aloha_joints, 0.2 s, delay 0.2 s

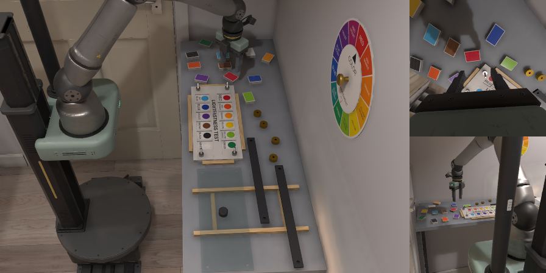R joints -7 31 18 95 -11 55 -14, 544 186 95, 0 0 -100, 68 -73 0, 60. Torso joints 457. Base. Camera 406 -1027 1103, 3 66 -75, 100 -4 0
[-0.121, 0.545, 0.317, 1.666, -0.199, 0.966, -0.244, 0.54, 0.457, 0.000, 0.000, 0.000]

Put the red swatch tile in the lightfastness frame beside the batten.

[-0.171, 0.647, 0.312, 1.651, -0.240, 0.877, -0.236, 0.54, 0.457, 0.000, 0.000, 0.000]
